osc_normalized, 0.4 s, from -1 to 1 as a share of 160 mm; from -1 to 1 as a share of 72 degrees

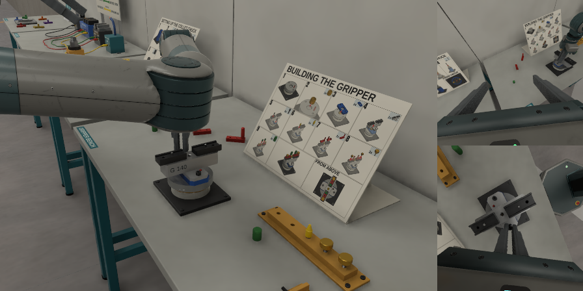R 601 -106 909, 0 0 -100, -81 59 0, 10. L 481 332 1194, 71 -24 -66, -36 -93 -4, 128. Base. Camera 229 -941 1353, 45 78 -43, 87 -50 0

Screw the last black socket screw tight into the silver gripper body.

[0.003, 0.000, -0.064, 0.000, 0.000, 0.000, 1.00, 0.000, 0.000, 0.000, 0.000, 0.000, 0.000, -1.00, 0.000, 0.000, 0.000]
